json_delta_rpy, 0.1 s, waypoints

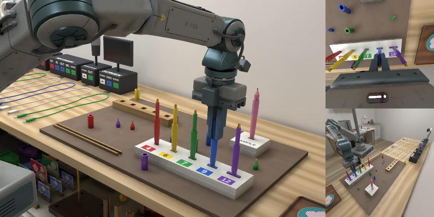R 383 -474 928, 0 0 -100, -23 -97 0, 9. Camera -398 -722 1281, 84 41 -35, 45 -89 3

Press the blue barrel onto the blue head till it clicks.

{"arm": {"position": {"x": 0.1, "y": 0.0, "z": -2.2}, "rotation": {"roll": -0.1, "pitch": 0.1, "yaw": 0.1}, "grip": 0.31}}
